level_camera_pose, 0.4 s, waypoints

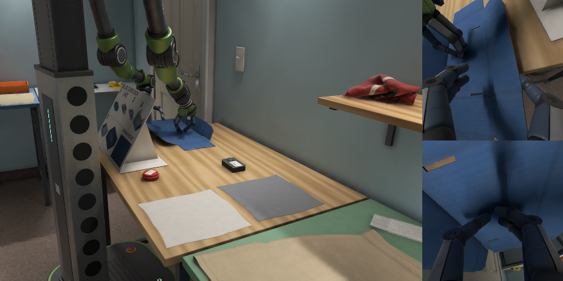R -129 517 1721, -21 93 30, -95 -12 -28, 8, tips 0 -11 143, 12 11 144, -12 17 146. L -283 491 1763, 51 68 -53, -86 44 -25, 84, tips 0 51 146, 12 -49 147, -12 -50 147. Base. Camera 537, 1 32 95, 100 -3 0
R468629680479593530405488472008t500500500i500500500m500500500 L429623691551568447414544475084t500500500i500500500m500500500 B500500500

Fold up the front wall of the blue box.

R468633679479593530405488472037t500479506i500518508 L431620692552568447415545474069t500494500
